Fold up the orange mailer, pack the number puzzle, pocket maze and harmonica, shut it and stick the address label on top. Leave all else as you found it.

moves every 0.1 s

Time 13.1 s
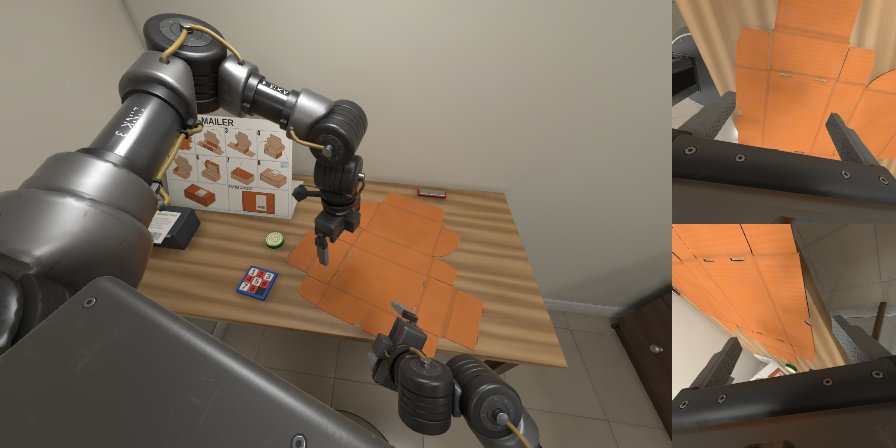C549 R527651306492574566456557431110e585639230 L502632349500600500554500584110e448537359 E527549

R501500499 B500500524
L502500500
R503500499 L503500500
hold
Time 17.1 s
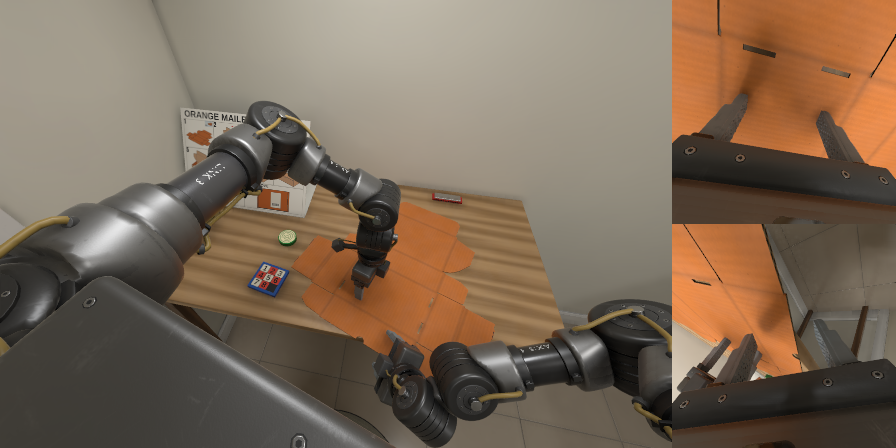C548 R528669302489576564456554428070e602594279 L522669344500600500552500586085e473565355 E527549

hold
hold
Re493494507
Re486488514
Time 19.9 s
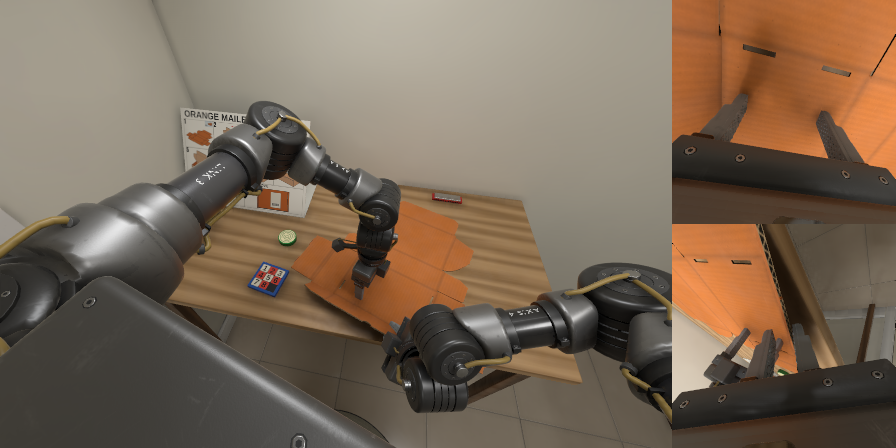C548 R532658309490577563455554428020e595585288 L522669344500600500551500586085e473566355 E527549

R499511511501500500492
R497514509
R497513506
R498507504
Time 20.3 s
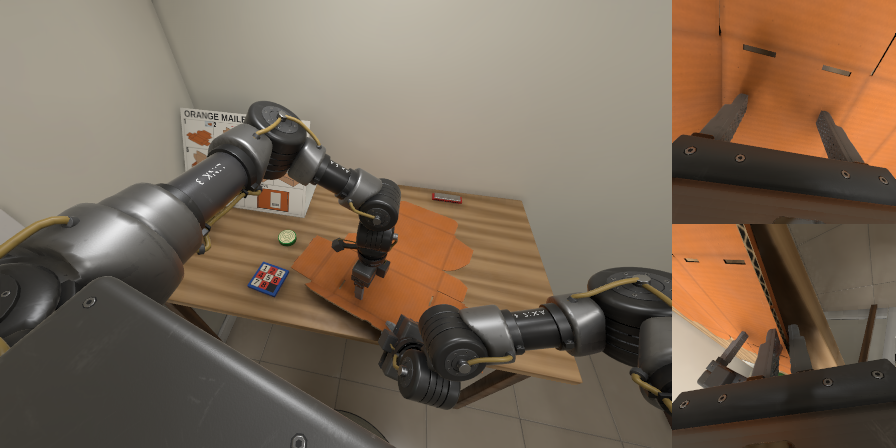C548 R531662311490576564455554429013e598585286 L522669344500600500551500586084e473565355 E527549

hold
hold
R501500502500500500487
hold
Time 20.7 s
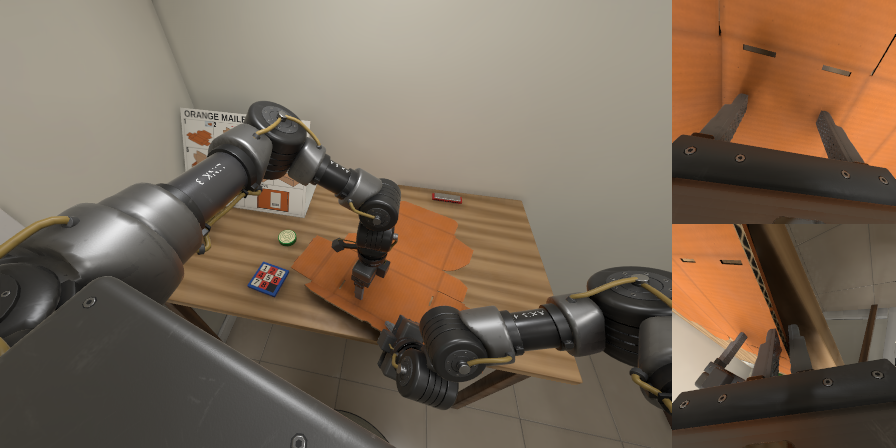C548 R530663312490576564455554429012e598585287 L522669344500600500551500586084e473565355 E527549

hold
hold
hold
hold
L498496500
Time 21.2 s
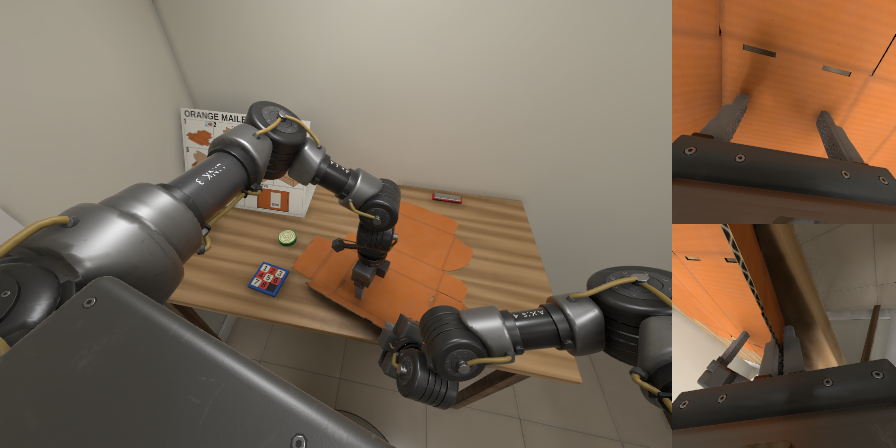C548 R531663312491575565456556430002e598585287 L522669344500600500551500586084e473565355 E527549

L499485501
L504473507
R498500498497500502500 L510467513499500500485
R498488495490500506500 L513466518497500499500
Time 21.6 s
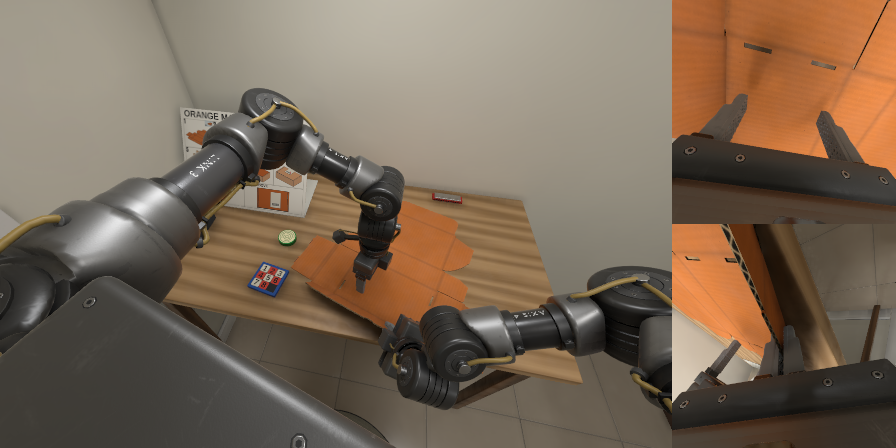C548 R531662312491576565456555429002e598585286 L523661346500600500552500586085e472560356 E527549

R498474492483500511500e518475500 L514467520494500498464e499476502
R500464492479500513500e524461501 L513473520491500497500e498481502
R499461491479500513500 L515479521491500496482
R499461489480500512500 L516493524495500495500
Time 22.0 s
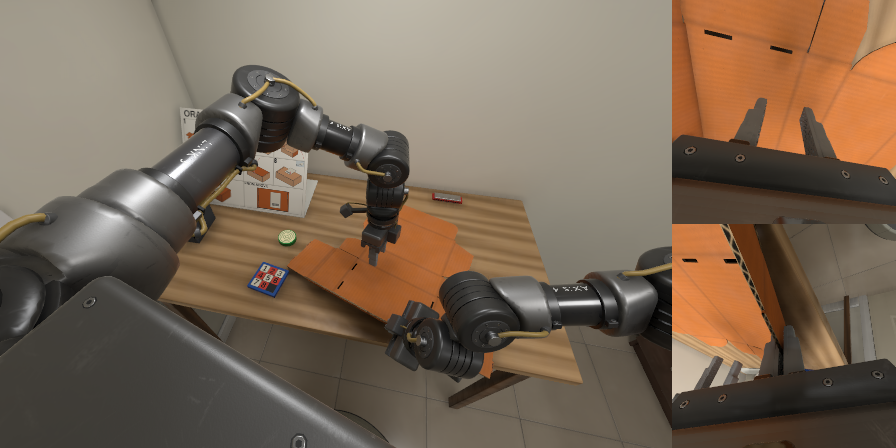C549 R530650309479587545449530419002e605573287 L528650354504599490552507585038e472552357 E527549

R499462487482499512500 L517506527501500494492
R499464487483499511500 L516519526504500494500
R498464486483499511500 L513526523504499495500
R498465486484499510500 L508533515
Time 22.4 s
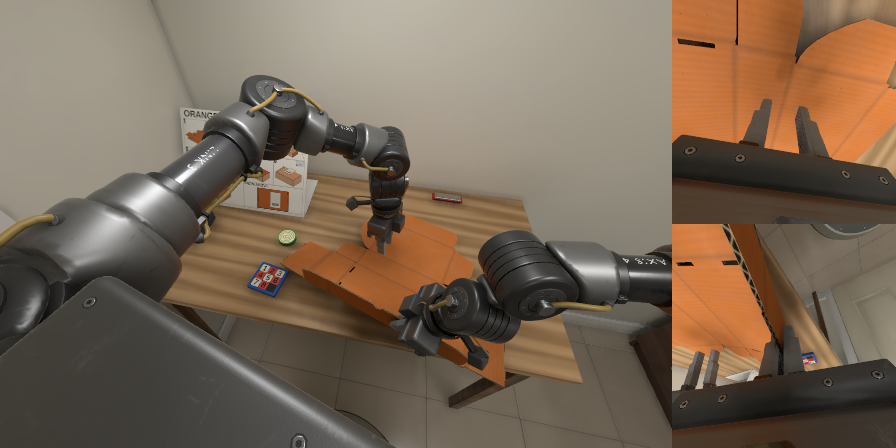C549 R530636304466591525448504415002e613561284 L535655364511599491552502585030e474557355 E527549

R498466486485499510500 L503536507
R498467487486499509500e515480490 L501531501
R499470488487499508500e513482491 L500521501
R498479492491499507500e510490493 L500515501
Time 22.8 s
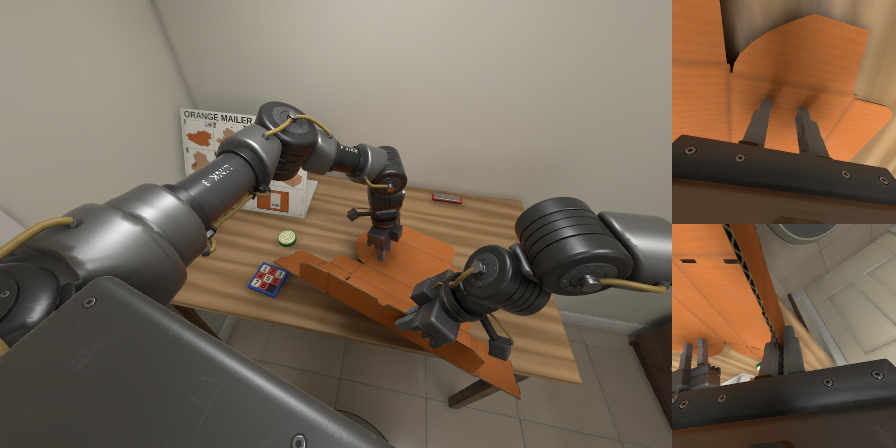C549 R530625300458590510448485416002e619553280 L536666365512599492552501586031e477565353 E527549

R499493496e507498495 L499515501
R506503510496498504500e507504495 L498513504
R515509525495498504500
R522509537495498504500
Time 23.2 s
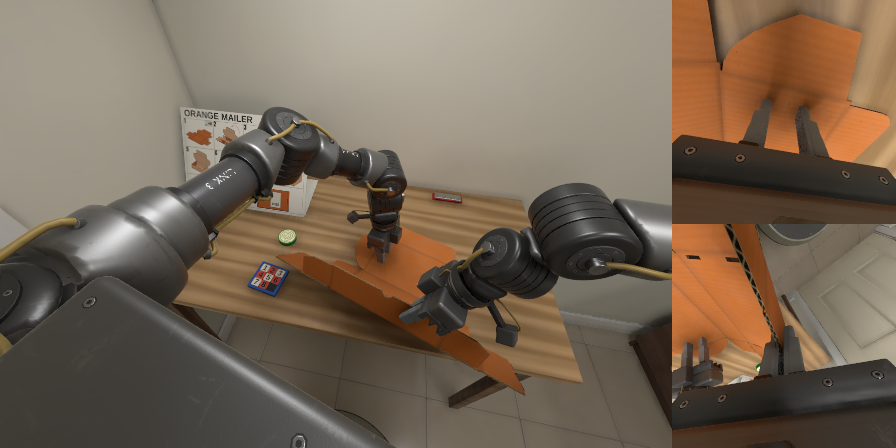C548 R533623303453588503450476417002e622552279 L536668366512599492551501586030e479567353 E527549

R525508542497500502500
R526509545499501501500
R526511547499502501500
R526515545498502501500
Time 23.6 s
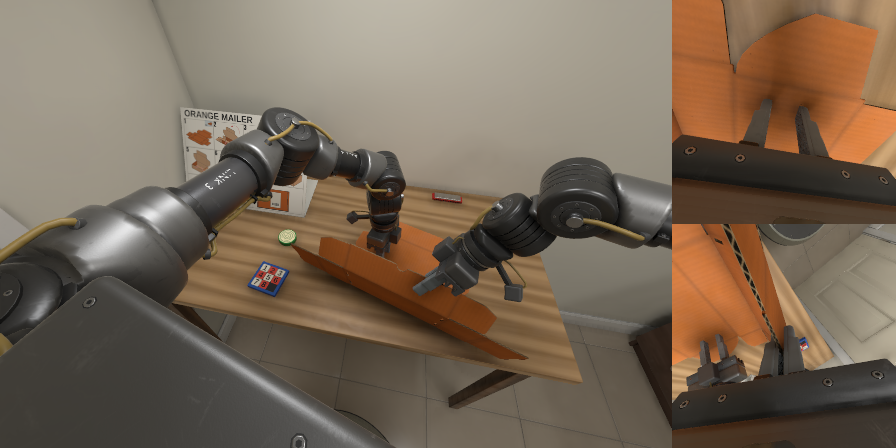C548 R541624317450586497453470417002e622553279 L536668366512599493551500586030e478567353 E527549

R523517540497502502500 L499500500
R516520528 L492482507498500497500
R509521514 L483463517496500493491e462473516
R505524508501502498500 L472454527497501489500e442467519
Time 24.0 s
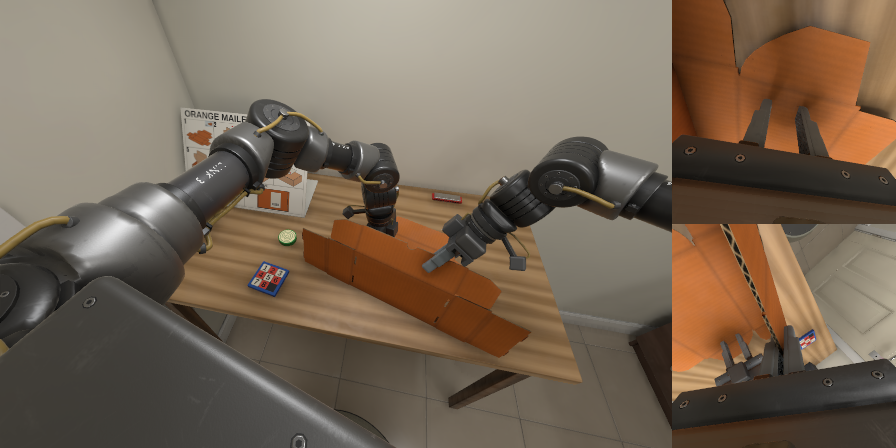C548 R548625330446584492454463419002e617552283 L534665368514599492551500586030e471563357 E527549

R506528509498502500500 L464458528497501487482
R507532511496501501500 L458465530498501485500
R507536511495501501500 L455469532498501484494
R507540509494501500500 L454471533499502483500
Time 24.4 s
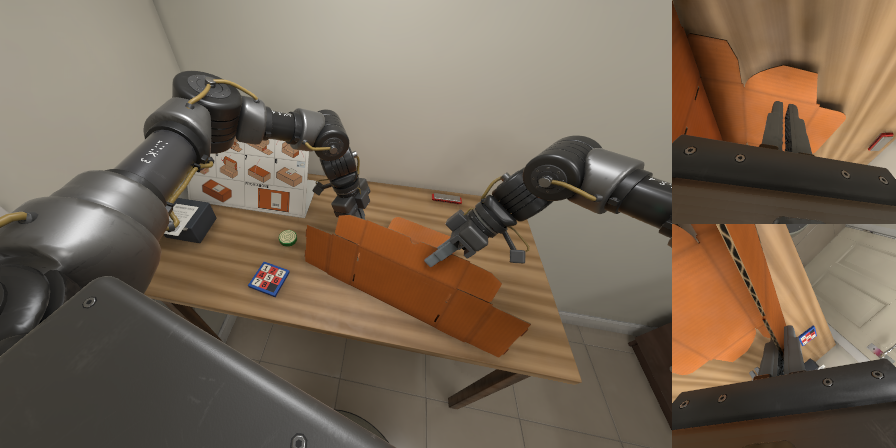C548 R551627335441580488455455422001e613554286 L517647380535593489552491585003e444555361 E527549

R501502503500500500500 L501502502500500500495
hold
hold
hold
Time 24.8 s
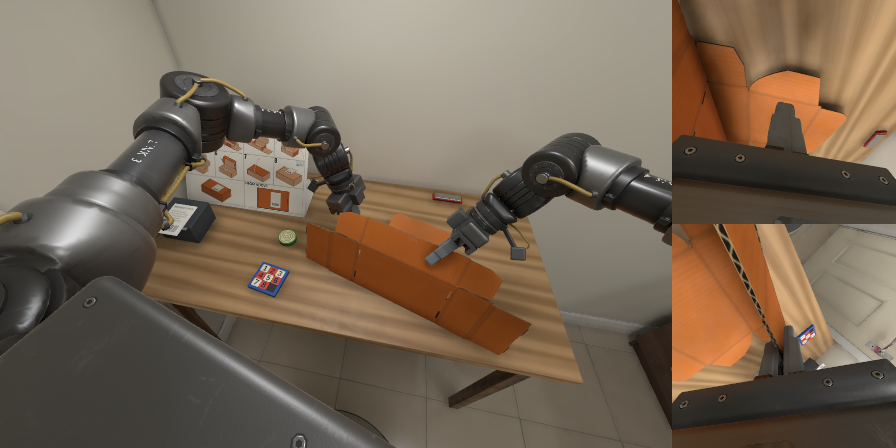C549 R550626334440579487456454423002e612553285 L516647380535593489552491585000e442555360 E527549

hold
hold
hold
L501500502
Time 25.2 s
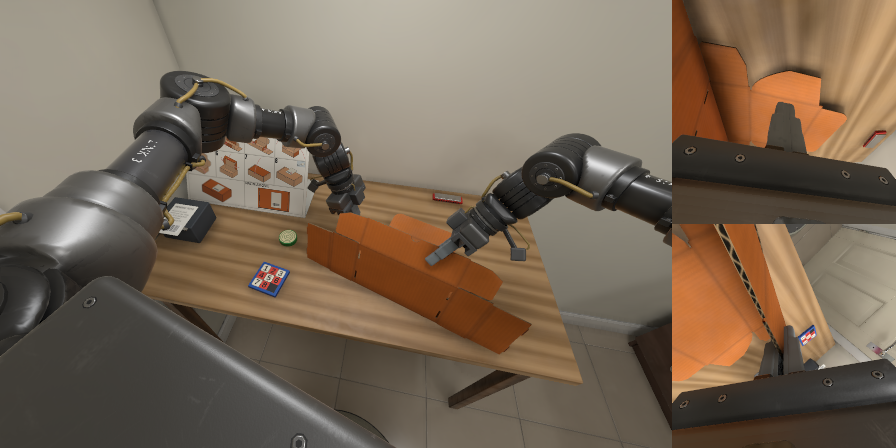C548 R551626334441580487455455423002e613553285 L517647380535593489552491585000e444556360 E527549

R502504500 L493495511498500498500
R501504500 L482489521497500496500
R503507504501500498500 L474485524497500495500
R506510510502500497500 L471483521498500495500
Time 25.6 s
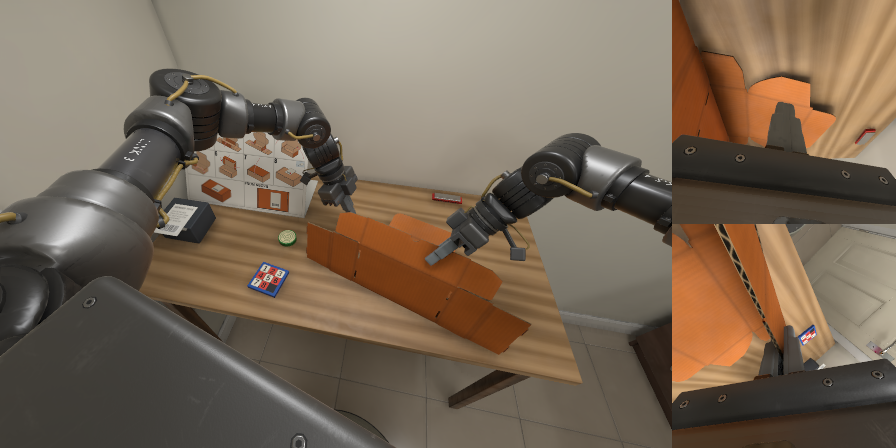C548 R551626335441580487455455423002e612553286 L511644386539591486551491585000e439554360 E527549

R509513513503500496500 L470481517500500495500e472487499
R509514514504500495500 L470479515500501496500e471485496
R509515513505500494500 L469479513500501496500e472487496
R509516512505500494500 L470481511500501496500e473492494
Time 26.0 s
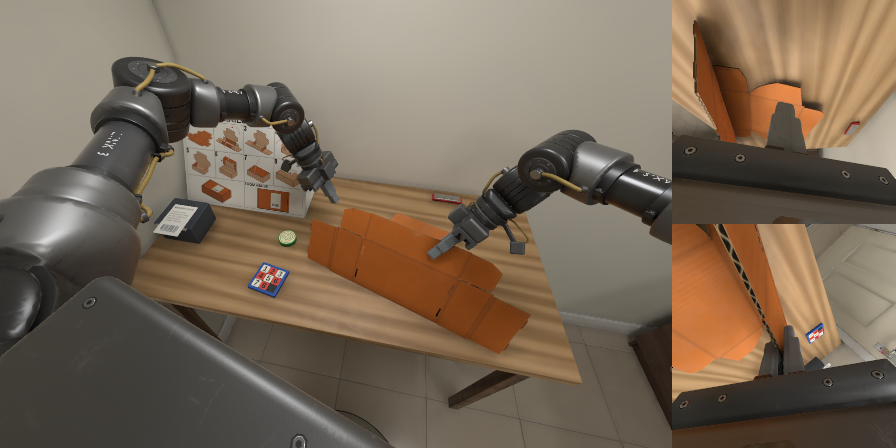C548 R554627341443582491454459421002e609552288 L499635392544589486552488585000e428549359 E527549

R506514507 L480486509e481493497
L492495504e493497499
R501510498500500497500 L500501500500500500500e499500500
hold
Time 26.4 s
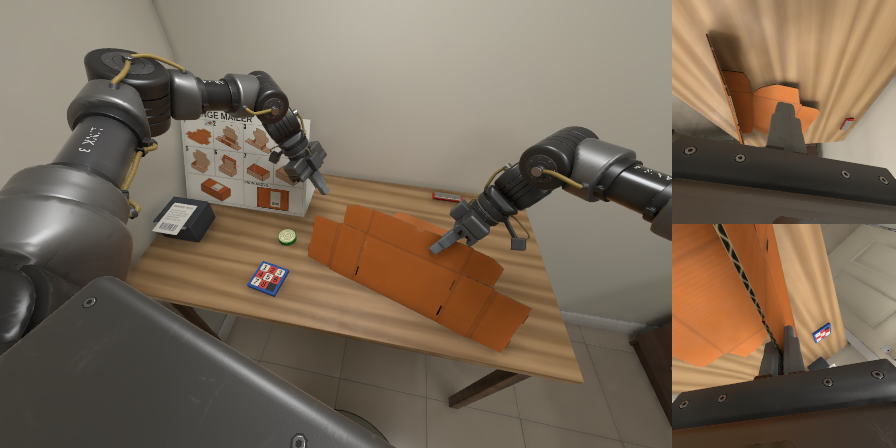C549 R556628343445583494453463420002e609552288 L494631394546587486551487585000e423547358 E527549

hold
R500509497
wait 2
L501500501
hold
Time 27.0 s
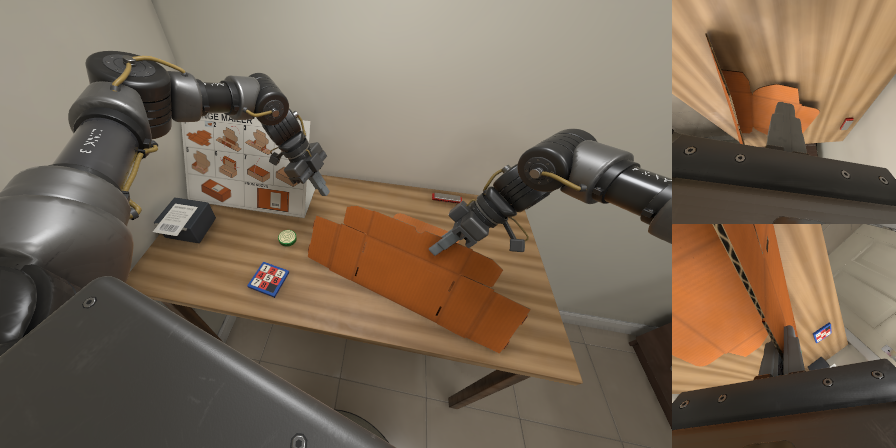C548 R556629343445583494453463420002e609553288 L494632394546587486551486585000e423548358 E527549

hold
hold
R502512501
R505516505500500497500
R506518508
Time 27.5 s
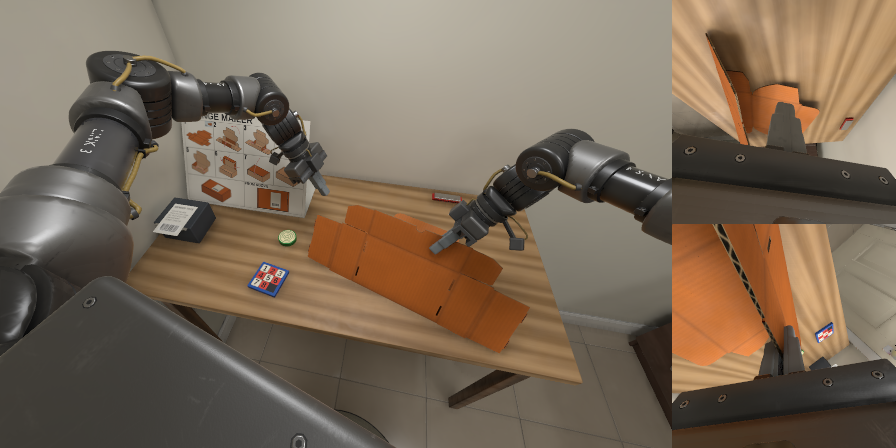C548 R557630345445583494453464420002e608553289 L494632394546588486551486585000e423548358 E527549

R506520507500500497500
R505518506498499498500
R503517503495500500500
R501516501493500501500
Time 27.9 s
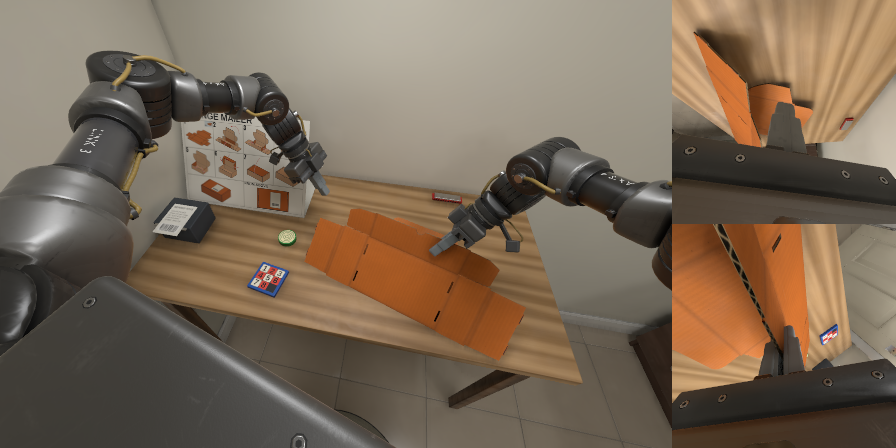C548 R559636347443582491453460421002e602556291 L494632394546588486551487585000e423548358 E527549

R501515500492500502500
R500515499492499502500
R499517497493499502500
R498518497493500502500
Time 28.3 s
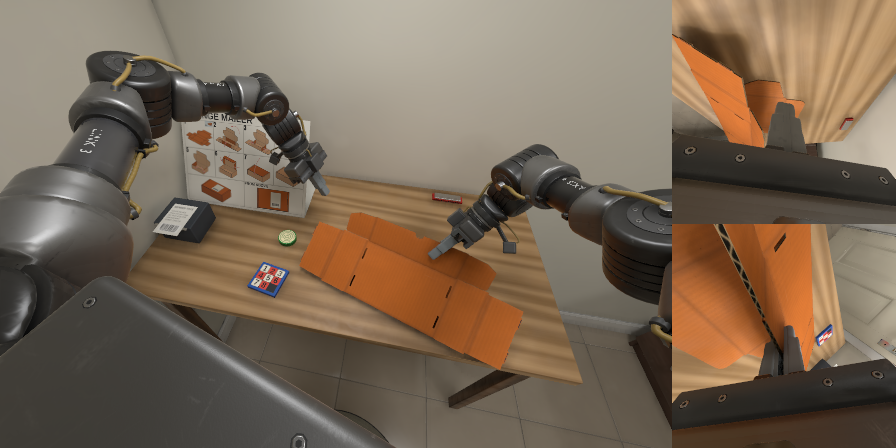C549 R559640346439577483456449426002e591560295 L494632394546587486551486585000e423548358 E527549

R498515497494500501500
R499510498496499500500
hold
hold
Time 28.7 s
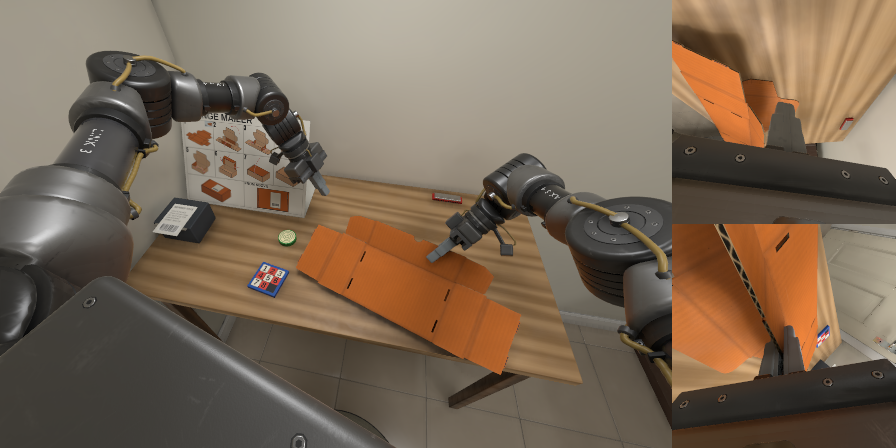C549 R558643346437574479458444428002e585565297 L494632394546587486551487585000e423548358 E527549

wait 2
R499504498
R497498493503500496500
R493490488507500493500e545482487
R492481485510499492500e559483479
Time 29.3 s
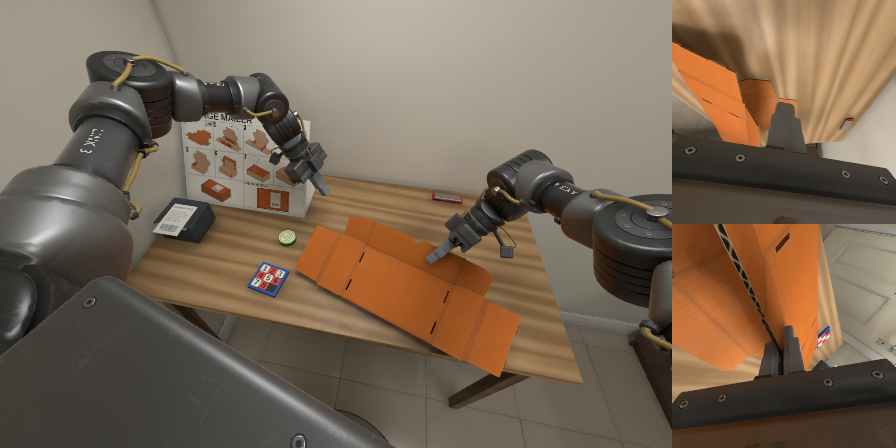C549 R557642345438576481457447427002e593561294 L494632394546587486551487585000e423548358 E527549

R492476483513499490500e560492473
R492472483516500489500e554496471
R491471482521500486500e548494470
R489472481525500485500e538489475
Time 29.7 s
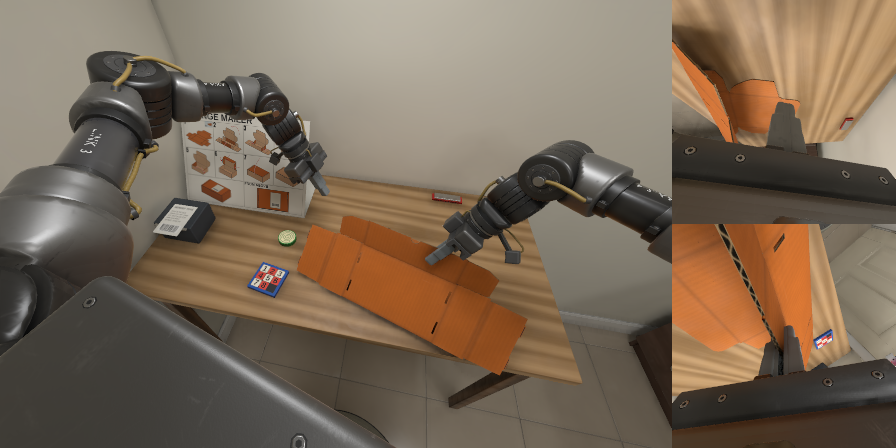C549 R553631338451587500451472418002e614559283 L494632394546587486551487585000e423548358 E527549

R488477480528499484500
R489482480529499483500
R491491482527498483500
R493501484527498483500
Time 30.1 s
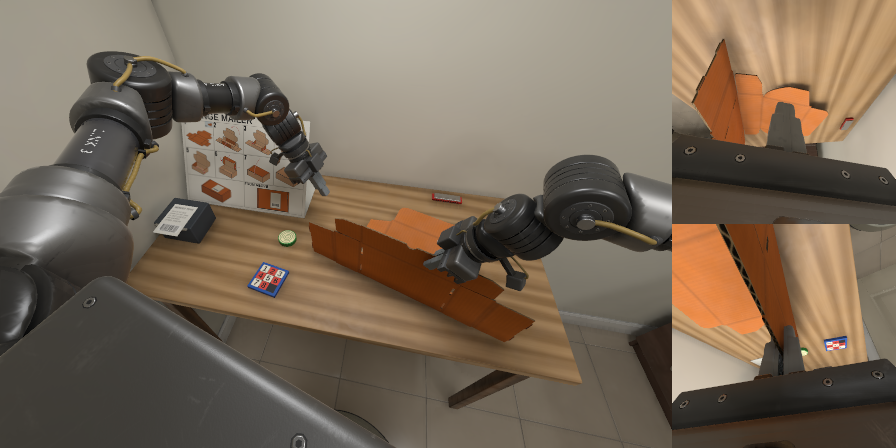C548 R549623330471589534450517415002e622555278 L494632394546587486551487585000e423548358 E527549

R494508485525497485500
R494512484523497487500
R493516481518496490500
R493521477513495493500
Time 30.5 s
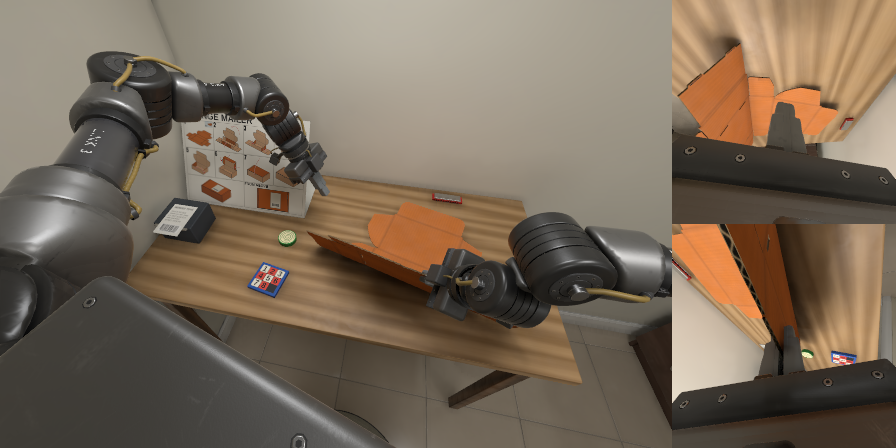C549 R547627324484578560459550424002e618560280 L494633394546587486551487585000e423548358 E527549

R493525475507495496500e496529499 L497501496500499497500
R495528474501495499500e503529490 L493502491501498492500
R497531476495496501500e510532483 L488504486502496488500
R498533478490497502500e514532479 L486503484503496487500
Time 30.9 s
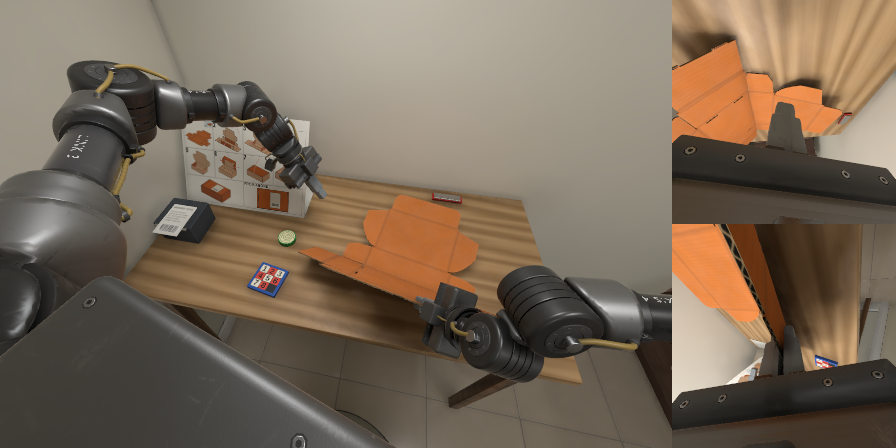C549 R544637314480575563465554424002e620573275 L491633391554583488548481586000e413551355 E527549

R500535483486497503500e513526479 L486503484502496487500
R502537487483497505500e511518481 L488503484502497487500
R504538492480498507500 L488504485502496487500
R504537497477500507500 L488503485502496487500
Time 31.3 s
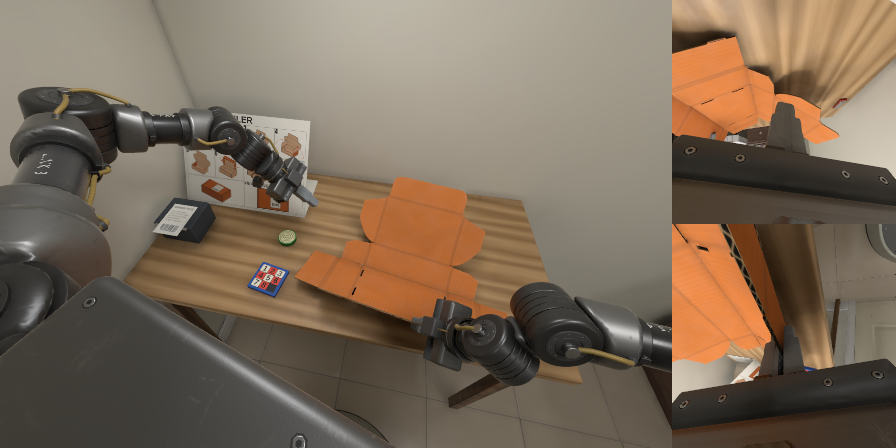C548 R544649309472583549466539414002e626583266 L487634386566575493541472587000e398556348 E527549

R503536501476500507500 L489502488502497489500
R502534502476500507500
R502526501482500505500 L499500499
R503513500490500502500
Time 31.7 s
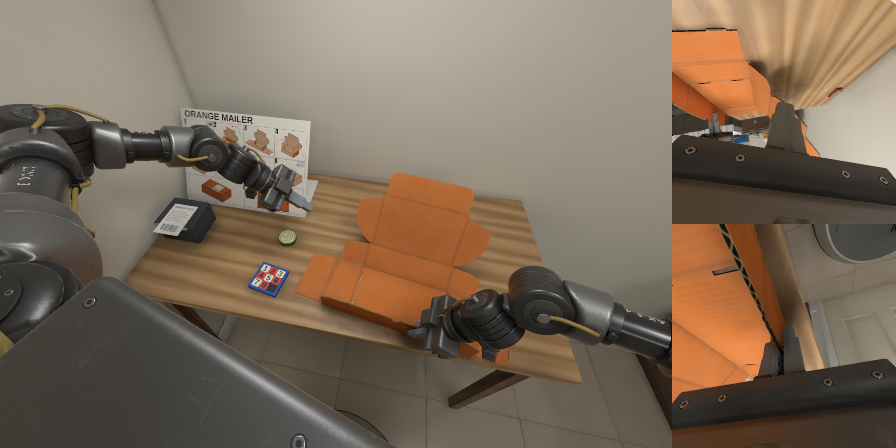C548 R545661309462590523464508407003e625585267 L484635382575566497534466588000e391559344 E527549

hold
hold
hold
hold
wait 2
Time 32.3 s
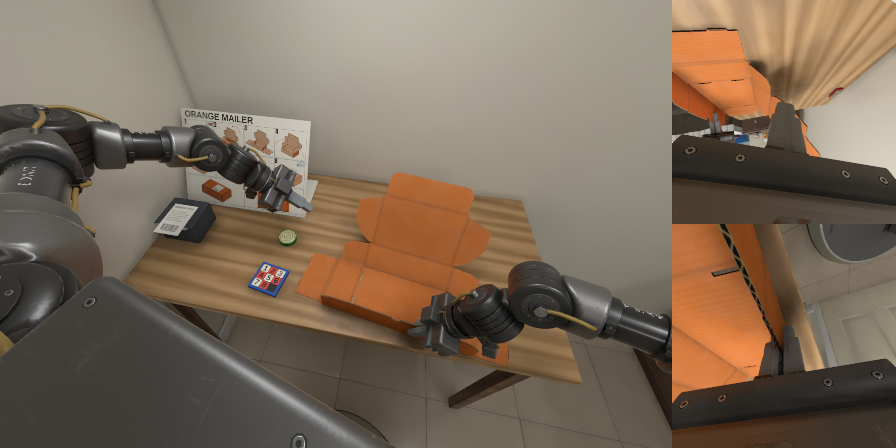C548 R545661310461590519464505407002e625585267 L484635382575566497534466588000e391559344 E527549

L502500502
hold
hold
hold
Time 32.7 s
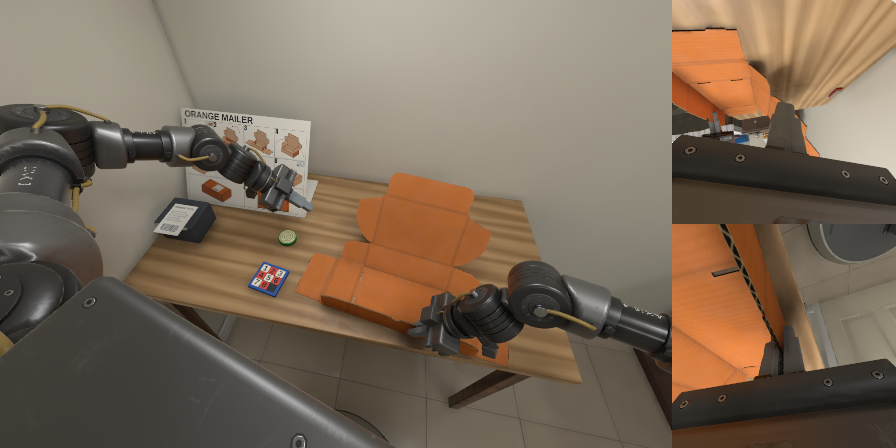C548 R545661310461590519464505407002e625585268 L484635382575566497534466588000e392559344 E527549

L513519500500499502500
L524537498501499503500
L532549496501499504500
L532549497501498503500
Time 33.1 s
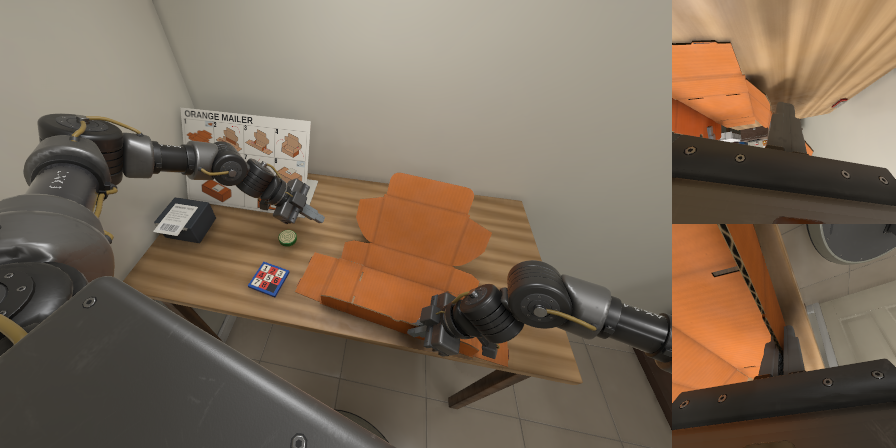C548 R545661309461590519464504407002e625585267 L493648381572569499534466588000e399565347 E527549

L532548496501498503500e535527512
L533544493501498503500e535525510
L538533486
L540521479
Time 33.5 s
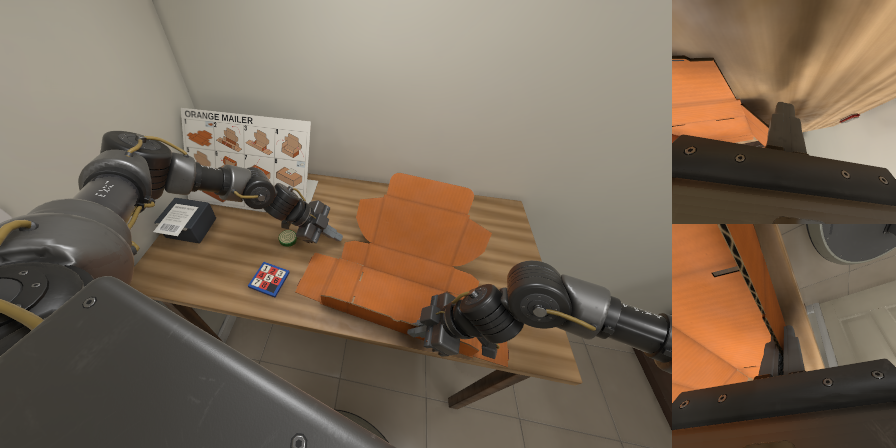C548 R545662310461590519464504407002e625585267 L506664377570571500533466588000e412575351 E527549

L527505473
L509492471
L500483469500500501500
L503480471500500501500
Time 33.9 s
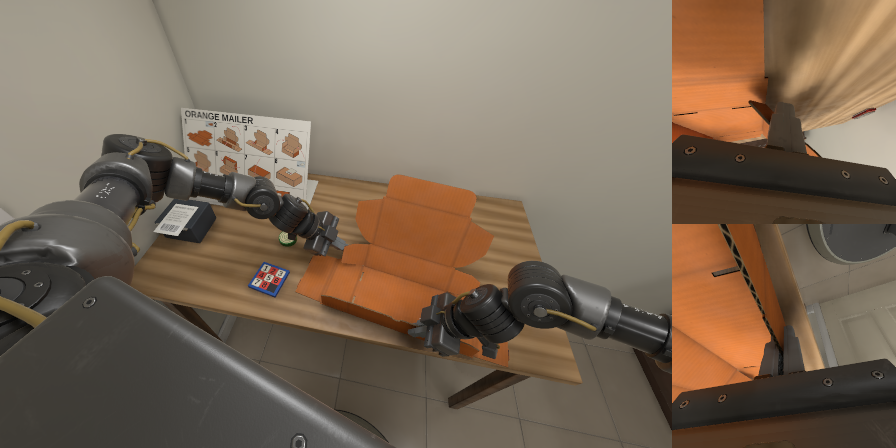C548 R545662310461590519464504407002e625585267 L510662367570571501533466588000e412577351 E527549

L511481474501499502500
L518484475501499504500e509491506
L526490479501498505500e522494510
L531495484502498505500e530498511
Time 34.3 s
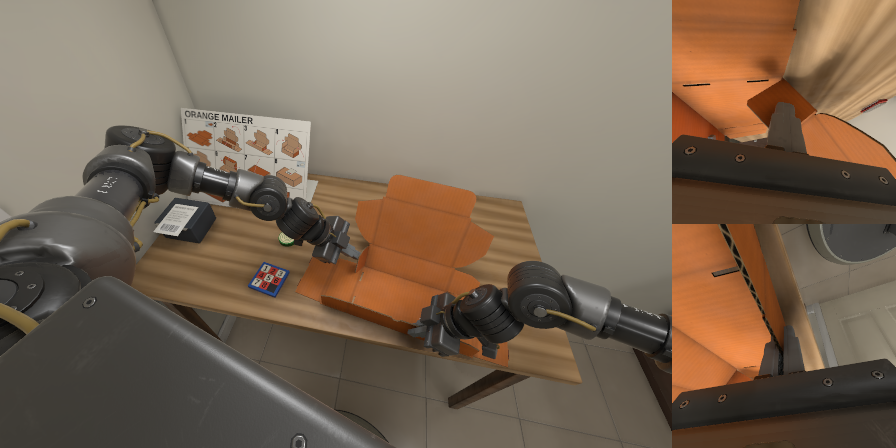C548 R545662310461590519464504407002e625585268 L516655357567574503533466588000e415574353 E527549

L534502491502498505500e538502511
L530505497502498505500
L502501500
L471493499499501500500
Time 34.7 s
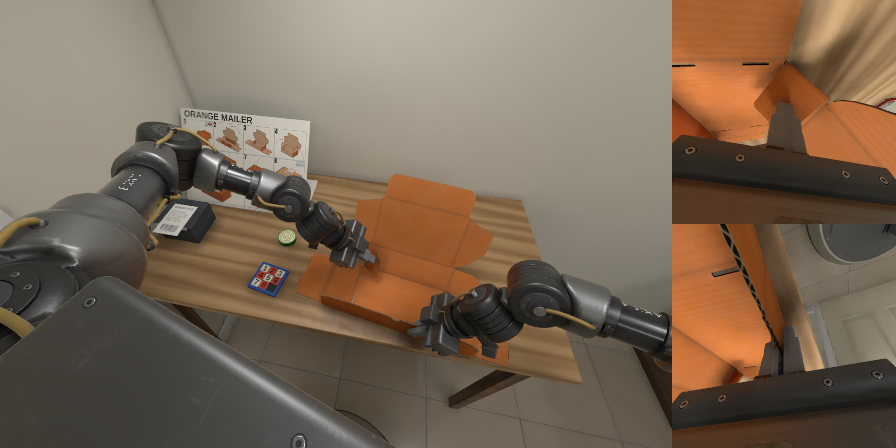C548 R544661309461590519464504407002e624584268 L523655354562578507533466588000e425574356 E527549

L448490494494501501500
L445491485489500504500
L447494478485500507500
L450497474483500508500e467481489
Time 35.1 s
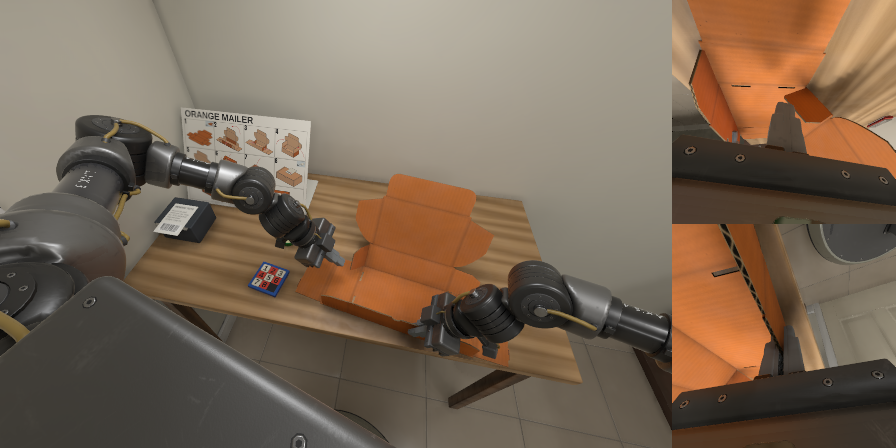C548 R545661310461590519464504407002e625585268 L502652348558581495535481592000e408568351 E527549

L451503471483500506500
L456510466485500504500
L467517460489501502500
L484518458493501501500
